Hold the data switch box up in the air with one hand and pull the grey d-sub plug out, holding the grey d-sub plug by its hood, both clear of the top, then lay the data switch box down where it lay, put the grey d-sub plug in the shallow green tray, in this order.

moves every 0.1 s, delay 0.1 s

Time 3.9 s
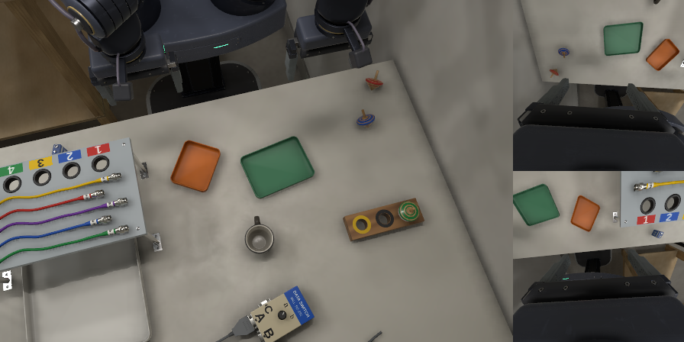C571 R451661342500600500403500475110e395567384 L531659355500600500403500475110e536568426

B505500500
B505500500
B506500500
B507501500
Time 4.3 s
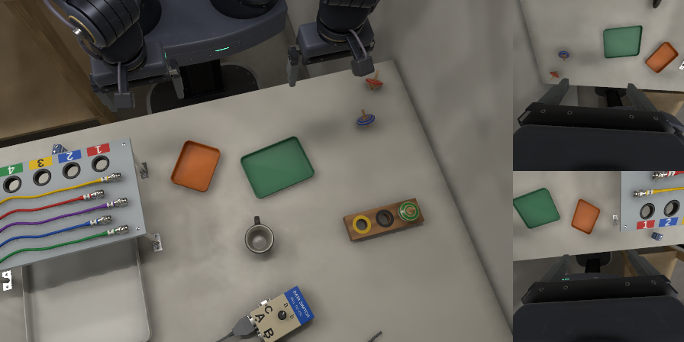C571 R452661339500600500403500476110e396567381 L532659352500600500403500475110e537568423

B507501500
B508500500
B509500500
B509500500
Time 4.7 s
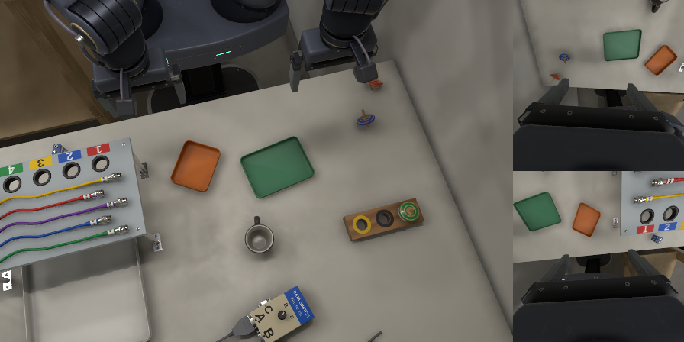C571 R453661336500600500403500476110e397567378 L533659350500600500403500475110e538568420

B509501500
B510501500
B511501500
B511500500
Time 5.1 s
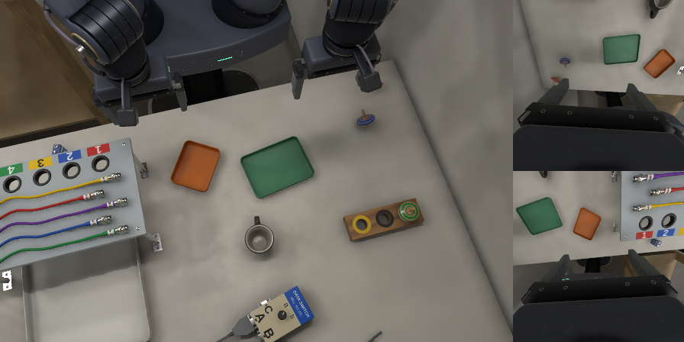C571 R454661332500600500403500476110e398567374 L534659346500600500403500475110e539568417

B511500500
B510500500
B510501500
B510501500
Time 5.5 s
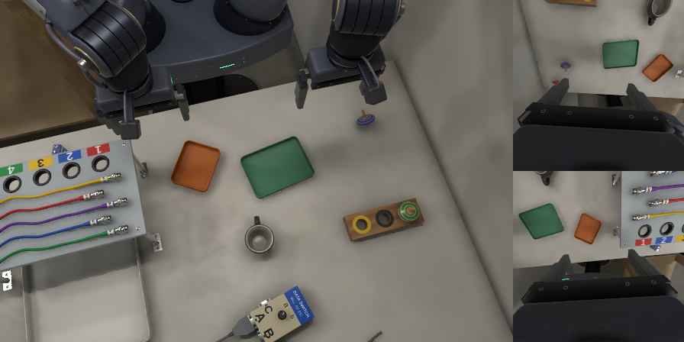C571 R455661328500600500403500476110e399567370 L535659341500600500403500475110e540568412

B510500500
B510500500
B510501500
B509501500
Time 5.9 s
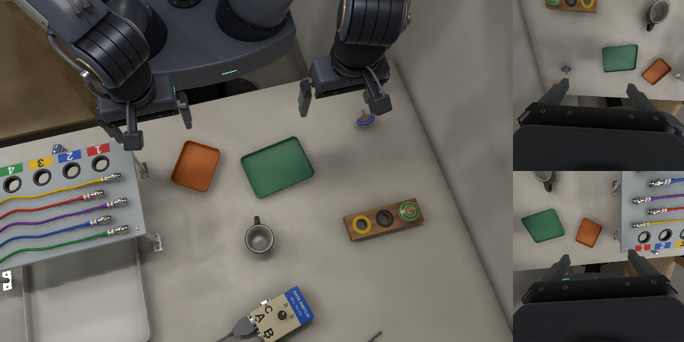C571 R456661324500600500403500476110e401567366 L537659337500600500403500475110e542568408

B509500500
B508500500
B508500500
B507500500
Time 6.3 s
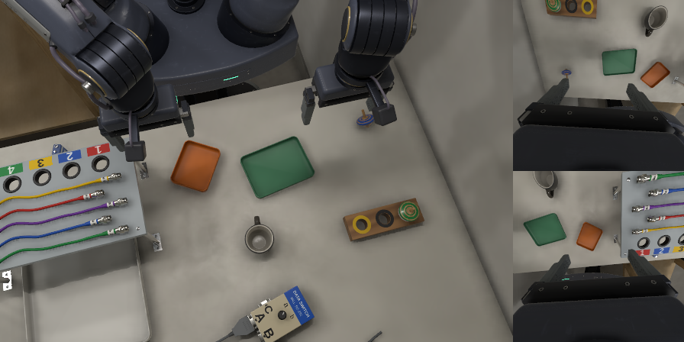C571 R458661320500600500403500476110e402567362 L538659333500600500403500475110e543568404

B506501500
B505501500
B504500500
B503500500
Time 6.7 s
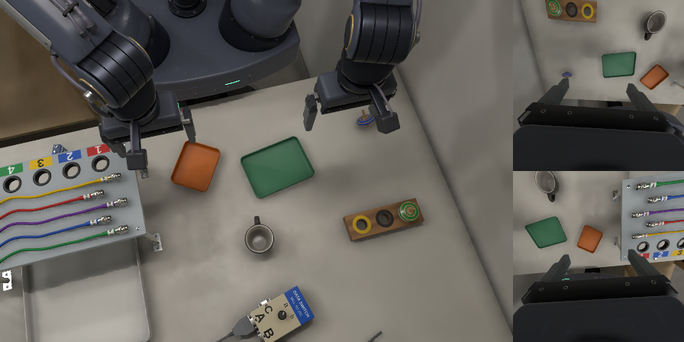C571 R459661317500600500403500476110e403567359 L539659330500600500403500475110e544568401

B503500500
hold
hold
hold
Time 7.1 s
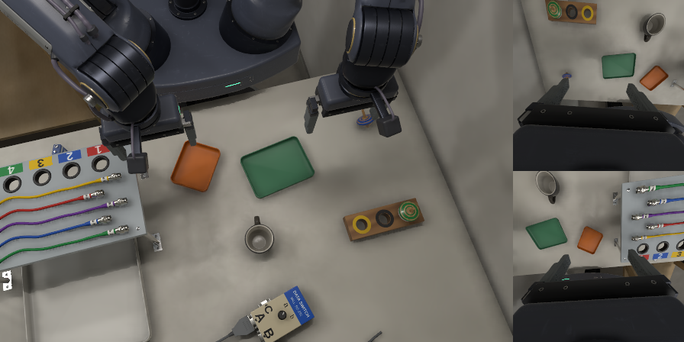C571 R459661316500600500403500476110e403567358 L539659329500600500403500475110e544568400

hold
hold
hold
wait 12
R502502492499496499460 L499504491498504501500
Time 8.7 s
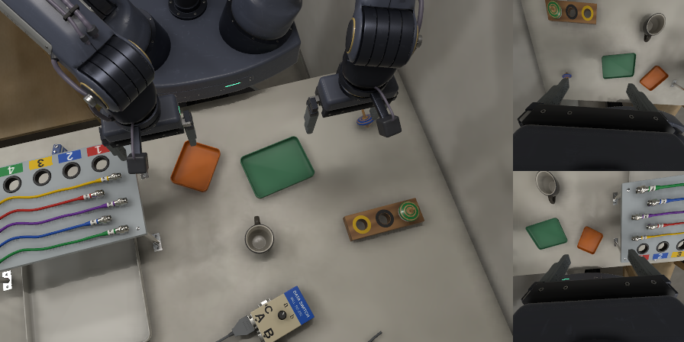C571 R459661316500600500403500476110e403567358 L539659329500600500403500475110e544568400

R504505483498491497460 L498510481496509502500
R506508474498487496460 L497515472495513502500
R507509470497484495460 L495517467494516502500
R507509469496483494465 L495517466493517503500
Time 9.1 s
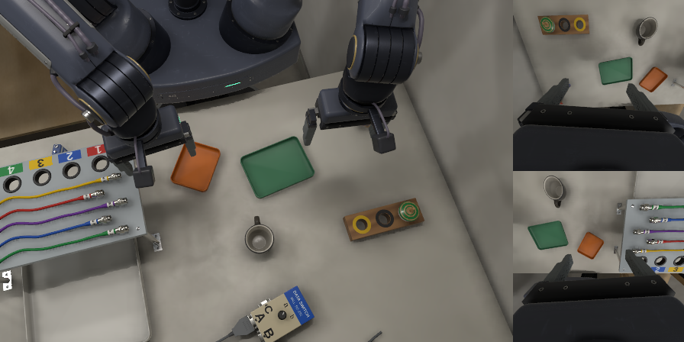C571 R461664309504600499407503464093e405569354 L538663321497600496401497488110e545569393

R508508470496482494500 L496517467492517503500
R508508470496482494500 L496517467492517503500
R508508470497483494500 L496517467493517503500
R508508470496483494500 L496517467492517503500
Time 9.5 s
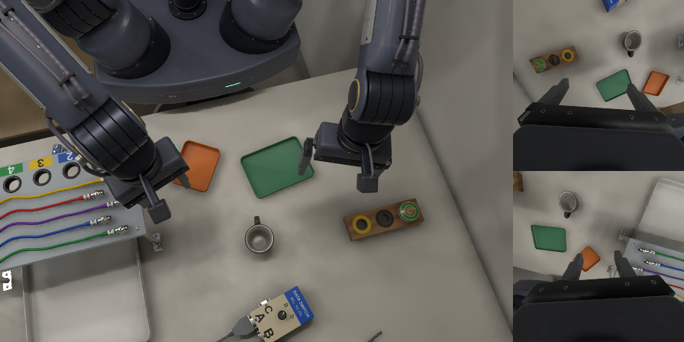C571 R465668293515599496422509437058e407574342 L537672304490598486402492518110e548575378

R507509471496483495500 L495516468492516503500
R507508472496483495500 L495516468493517503500
R507508471496483494500 L496516467493517503500
R508508471497483494500 L496516468492517503500
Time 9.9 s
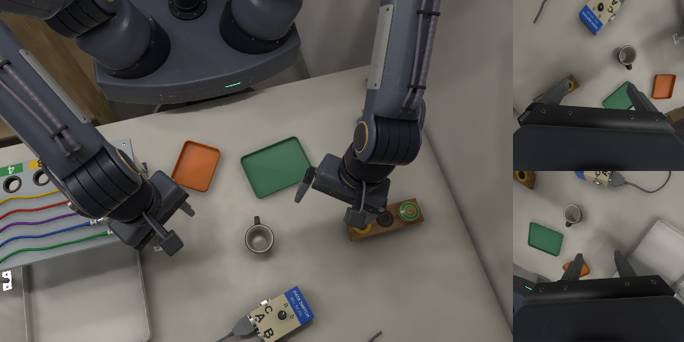C571 R469672280524597496442511419058e407580332 L535680289481596480410491543110e554584367

R508508472497483494500 L495516468492517503500
R508508472496483494500 L495517468493516503500
R507508471496483494500 L496517468493516503500
R507508471496483495500 L496517468492517503500
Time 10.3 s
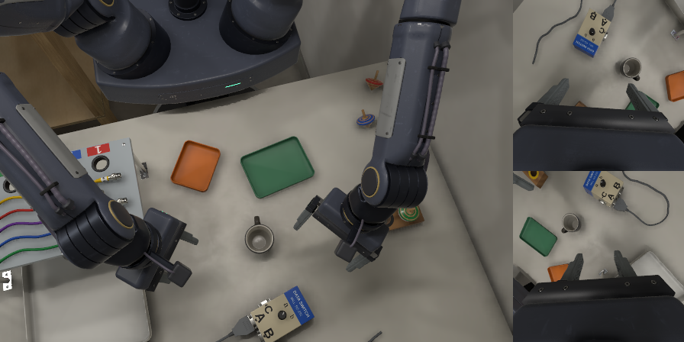C571 R472676268532595499463511408058e406588324 L533687276472593476423492563110e558593358

R508509470496482495500 L495517467492517503500
R508509470496482494500 L494520466493517503500
R507508471497484494500 L492524467493515503500
R506507476497487495500 L490525476495510502500
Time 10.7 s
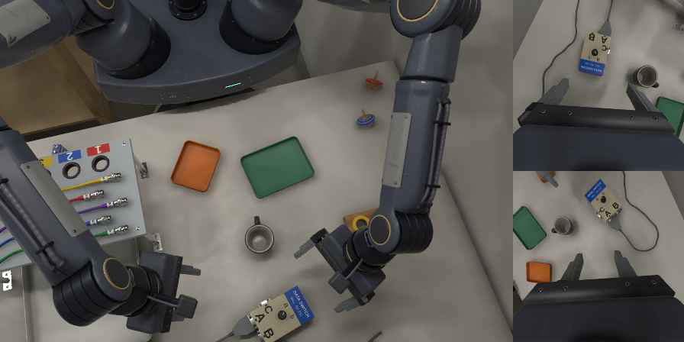C571 R476680255540592504491508401058e407601313 L531695261461589476442497582110e561611347

R505505482497489496500 L490522486497505501500
R502502491 L492512494
R501500498
R500499501500500500500
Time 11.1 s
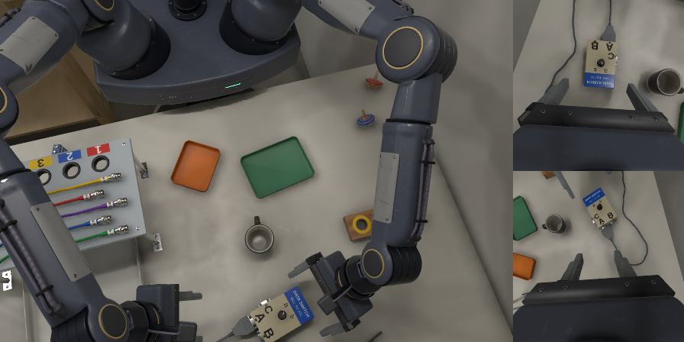C571 R478682246544590507507505400058e411611307 L528705253456587476451500587110e559623340

L501499501500500500500
hold
hold
hold
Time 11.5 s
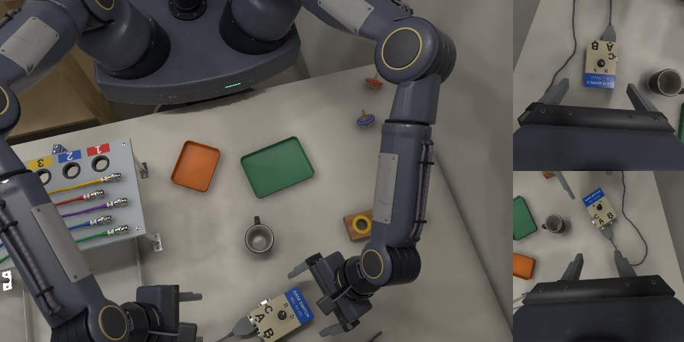C571 R478682246544590508507505400058e411612307 L528705253456587476451500587110e559623340

hold
R500499502 L499498502
R500498503
L500498502
hold
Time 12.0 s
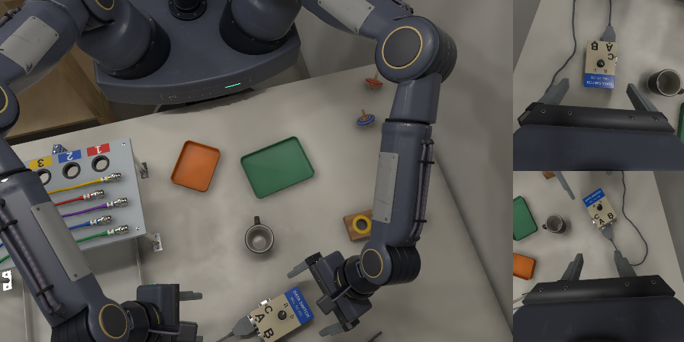C571 R478682247544590507507505400058e411611307 L528704253456587476451500587110e559623340

hold
hold
L496510500500500500488
L493521499
L490529497
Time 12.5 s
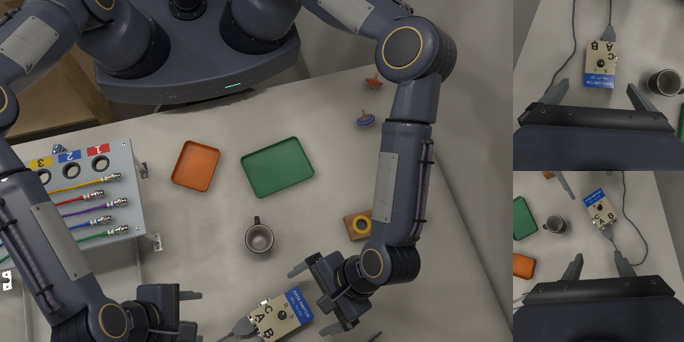C571 R478682247544590507507505400058e411611307 L526708253456587476451500587110e559626339

L488530496
L489526496
L492516497
L495508499
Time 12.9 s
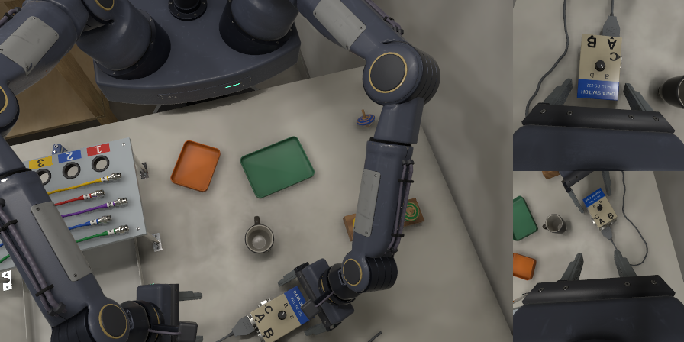C571 R478682247544590508507505400058e411611307 L523718251456587476451500587098e556632336

hold
hold
L500499501500499500460
L500499501500499500460
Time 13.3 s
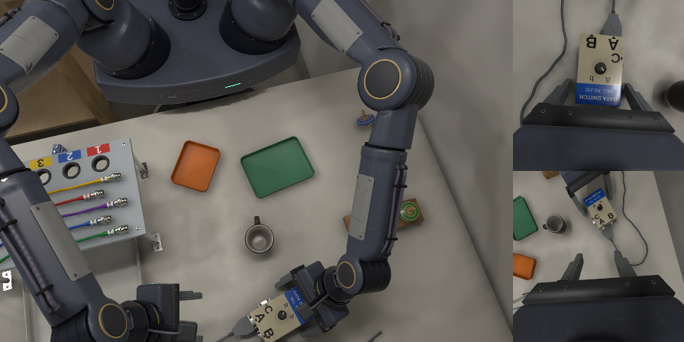C571 R478682247544590508507505400058e411611307 L521721251456587476451500587098e555634335

L500499501500500500460
L500499501500500500460
L500499501500500500460
L500499501499500500490
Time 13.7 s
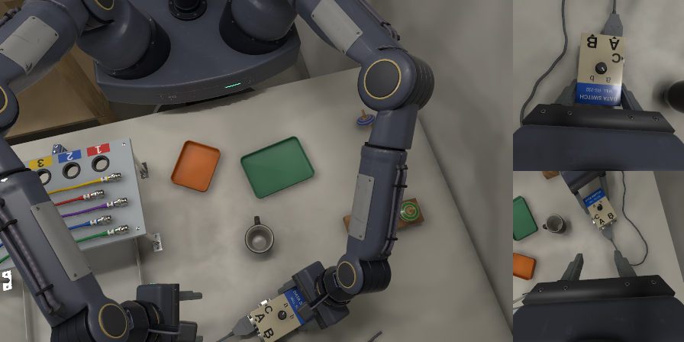C571 R478682247544590508507505400058e411611307 L521721251457587475450500587070e555634335

L500499501499500500490
L500499501500500500490
hold
hold
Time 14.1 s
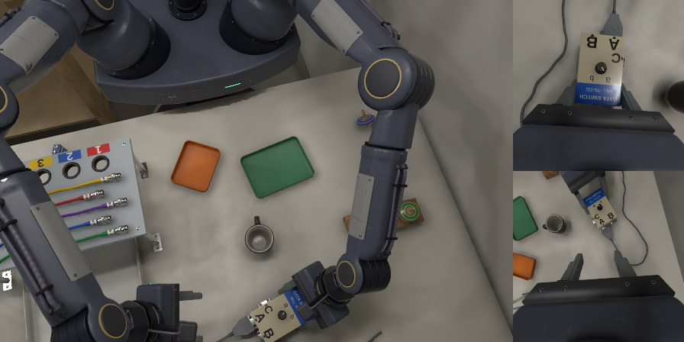C571 R478682247544590508507505400058e411611307 L521721251456587475450500587070e555634335

hold
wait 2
L499490501
R499499501500499500500 L498479501500501500500
R500500500499497499500 L493468500499504500500
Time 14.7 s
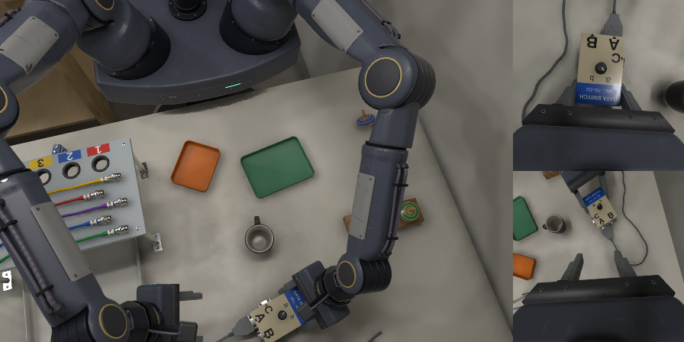C571 R478682246544590508507505400058e411611307 L521718251457587476450500587070e555633335

R501502499498494498500 L488461499499507500500
R502503498498490497500 L482461499500511501500
R502503496498488496500 L479463498500513501500
R502503497498489497500 L482471498500511501500
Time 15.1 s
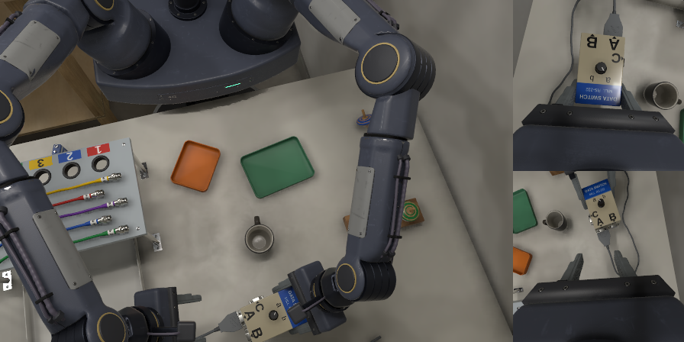C571 R478683245546588511519502402058e411614306 L515703250454587481462500593070e552626335

R501502498498492498500 L487478499500508500500
R501500500499496498500 L493488501
L497495501499501501500
R500499502500500500500
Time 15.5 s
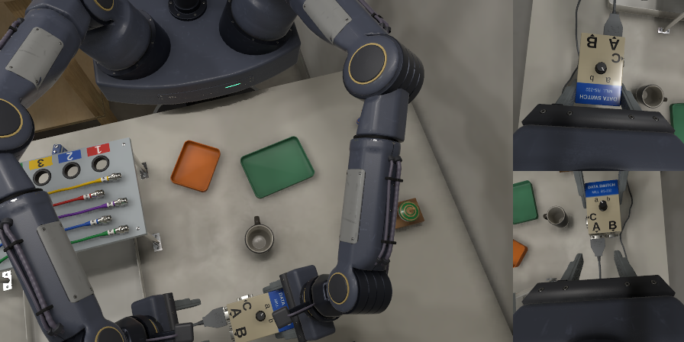C571 R479684244548587514528500404058e413619304 L511696249453587486472500596070e547624333

hold
hold
hold
R503506502500500500494
R507513504
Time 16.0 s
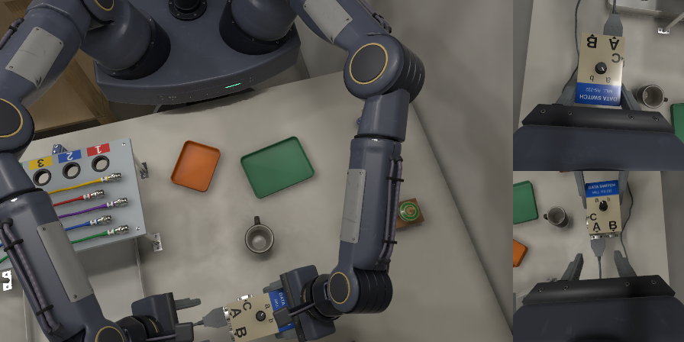C571 R479684244547587514528500404058e413619304 L511696249452587486472500596070e548625333

R509516504
R509516504
R508514504
R506510504
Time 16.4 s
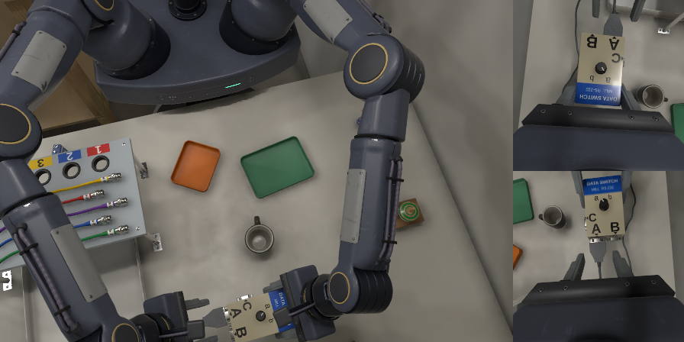C571 R482691245547587514528500404052e415622303 L511696249452587486472500596070e548625333

R503505502
R501501502
hold
R500499501500500500460
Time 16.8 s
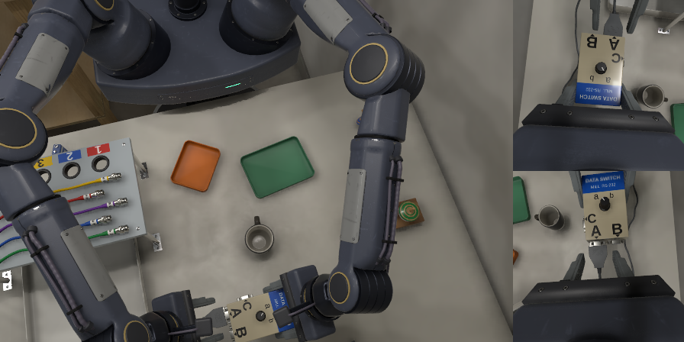C571 R484694246547587514528500404052e415623302 L511696249452587486472500596070e548625333

R500499501500500500460
R500499502500500500460
hold
R499499501499500499460
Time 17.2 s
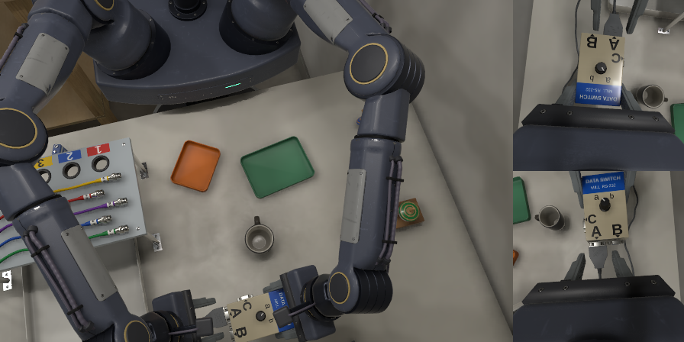C571 R484694246547587514528500404042e415623302 L511696249452587486472500596070e548625333

R499499501500500499465
R500499501500500500500
R500499501
hold
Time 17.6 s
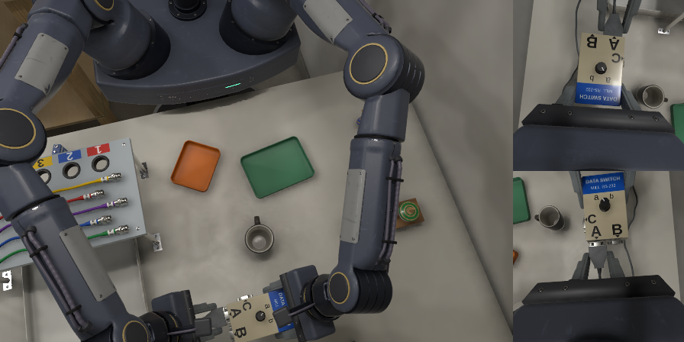C571 R484694246548587514528500404032e415623302 L511696249452587486472500596070e548625333

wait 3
R498499501500500501500
R496499500
R493499500499500502500
R491499499
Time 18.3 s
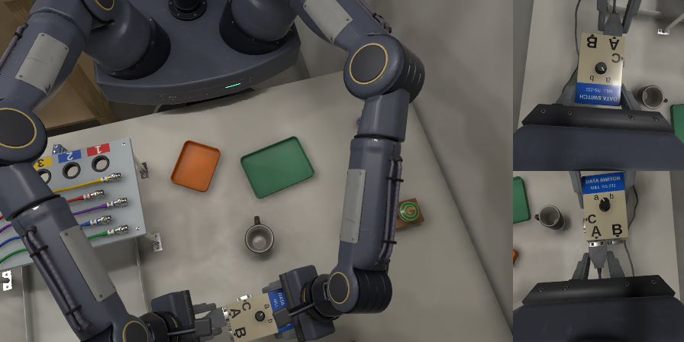C571 R484694246548587514529500404032e415623302 L510696249452587486471500596070e547625333

R490499498499501503500
R488499498499501504500
R487499497
R485500497499500503500
